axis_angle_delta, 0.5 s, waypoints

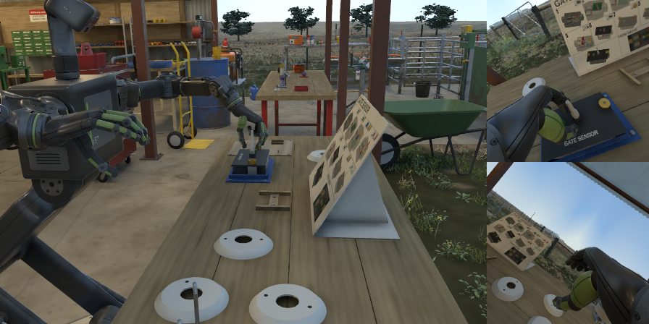R 329 -399 246, 67 19 -71, 69 19 70, 70, tips 15 5 125, 21 89 126, 4 89 125, -12 90 122, -27 91 108. L 477 287 86, 0 -29 -96, -100 -6 1, 30, tips 15 -24 124, 24 -69 125, 6 -69 125, -10 -40 66, -21 -39 59. Base. Camera 640 -1141 460, -13 95 -29, 99 12 -3

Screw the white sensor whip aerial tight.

right position: 0.1 -0.1 -0.1; rotation: 0.58 0.80 0.13 0.1; gripper: 6.9; thumb: 0.0 0.0 0.0; index: 0.0 0.0 0.0; middle: 0.0 0.0 0.0; ring: 0.0 0.0 0.0; little: 0.0 0.0 0.0
left position: 0.6 -1.2 0.0; rotation: 0.84 0.08 0.54 19.3; gripper: 2.9; thumb: 0.0 0.1 0.0; index: 0.1 0.0 0.0; middle: -0.1 0.0 0.0; ring: 0.0 0.0 0.0; little: 0.0 0.0 0.0
base: 0.0 0.0 0.0
